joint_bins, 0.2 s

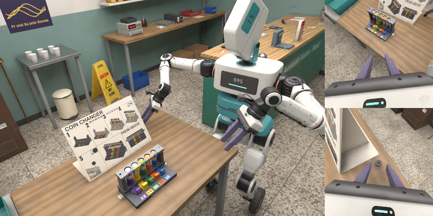R joints 87 90 -102 129 -137 76 91, 419 -485 56, 43 -41 -80, -68 -73 1, 55. L joints 80 45 -53 106 -95 86 8, 528 128 245, 39 -43 -82, -75 -66 -1, 45. Torso joints 310. Base. Camera 1215 419 878, -63 -57 -53, -64 76 -6

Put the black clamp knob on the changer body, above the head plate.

124 123 126 119 124 123 136 110 128 128 128 128 128 128 128 90 128 128 128 128
